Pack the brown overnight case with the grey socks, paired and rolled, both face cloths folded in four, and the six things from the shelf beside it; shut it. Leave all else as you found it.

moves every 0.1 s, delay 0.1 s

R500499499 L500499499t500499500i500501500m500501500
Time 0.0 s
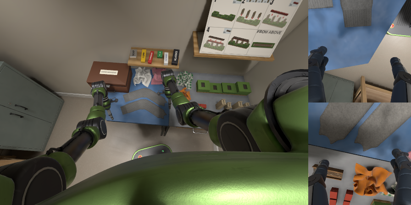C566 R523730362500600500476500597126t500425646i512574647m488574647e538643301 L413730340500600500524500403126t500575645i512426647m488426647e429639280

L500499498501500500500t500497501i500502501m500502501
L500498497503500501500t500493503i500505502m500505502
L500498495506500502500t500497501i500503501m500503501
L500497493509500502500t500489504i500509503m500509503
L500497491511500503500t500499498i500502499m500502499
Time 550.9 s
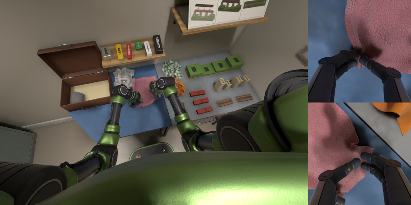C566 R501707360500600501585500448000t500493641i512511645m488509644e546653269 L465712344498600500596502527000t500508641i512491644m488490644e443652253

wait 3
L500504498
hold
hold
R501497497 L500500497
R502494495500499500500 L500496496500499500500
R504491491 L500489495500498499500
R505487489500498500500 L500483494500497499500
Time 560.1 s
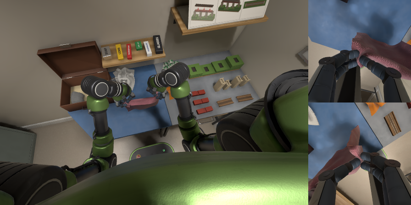C566 R501650331499600505595503468000t500493641i512510645m488508644e546653266 L461651321498600505588499548000t500508641i512491644m488490644e442653246

hold
hold
R500503499500501500500 L500503499501499500500
R500507499500503500500 L499506500
R500512500500506500500 L499510501501498499500
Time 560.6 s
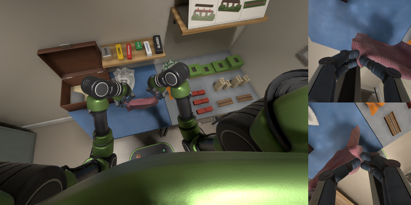C566 R501650331499600505595503468000t500493641i512510645m488508644e546653266 L461651321498600505588499548000t500508641i512491644m488490644e442653246

R500515501500508500500 L498513501500498499500
R499517503501510501500 L497515503500497499500
R499517504501511501500 L497516504500497500500
R499516505501511501500 L497515506501497500500
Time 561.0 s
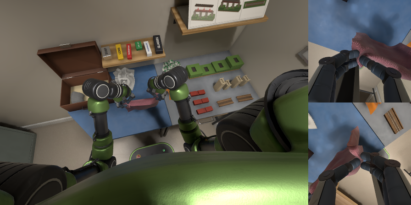C566 R501655332499600505592503460000t500493641i512510645m488509644e548653262 L461655322499600505587498550000t500508641i512491644m488490644e442653243

R499514506500509500500 L498513507
R498512508500507500500 L498511509
R497510511501505500500 L497509511
R496508514501504501500 L496508514
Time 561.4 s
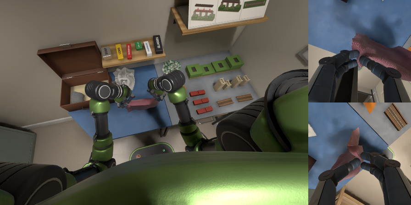C566 R500660334499600505586503450000t500493641i512510645m488508644e550653260 L460660324499600505585498552000t500508641i512491644m488490644e442653241

R496507516501503501500 L496507516501500500500
R496507517501503501500 L496507517
R495506518501503500500 L496506518
R495507519501503500500 L495506519
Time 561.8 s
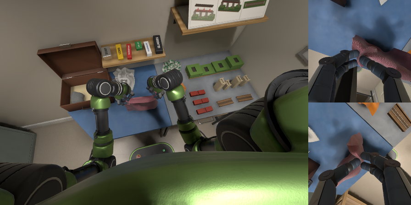C566 R499663339498600506584505446000t500493641i512510645m488508644e549653262 L458663330499600506585498552000t500508641i512491644m488490644e442653244

R495506519501503500500 L495507519501500500500
R496507519501503501500 L495507519
R496507518501503501500 L496508518
R496508517501503501500 L496508517501500501500
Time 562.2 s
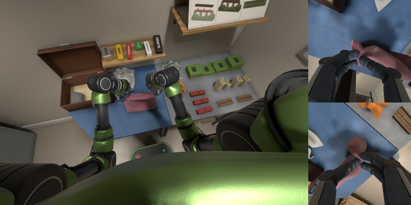C566 R497665346499600507582505443000t500493641i512510645m488508644e547653266 L457665337499600507585497552000t500508641i512491644m488490644e442652248

R496509516501502500500 L496508515502500501500
R496510515501501500500 L496509515502501501500
R496510514 L497511514
R496510514502500500500 L497511514501501500500
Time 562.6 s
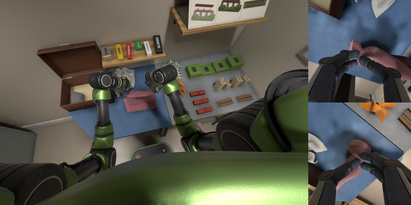C566 R496669352498600507581506441000t500493641i512510645m488508644e545653268 L455668342498600508585497552000t500508641i512491644m488490644e441652252

R497511514 L497511514502501500500
R497512514502500501500 L496512514
R497513513 L496512513502501501500
R497513513502500501500 L496512513
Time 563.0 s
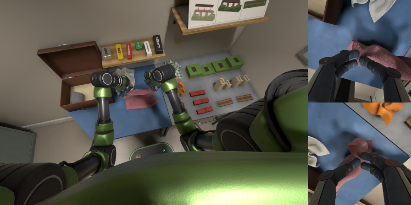C566 R494673357498600509581507441000t500493641i512510645m488508644e544653271 L454673348498600509586497551000t500508641i512491644m488490644e441651254

R497512513 L497512513502502501500
R496512514502500500500 L497513514
R496513514502499500500 L497513514502502500500
R496513515502499500500 L496513515502501500500
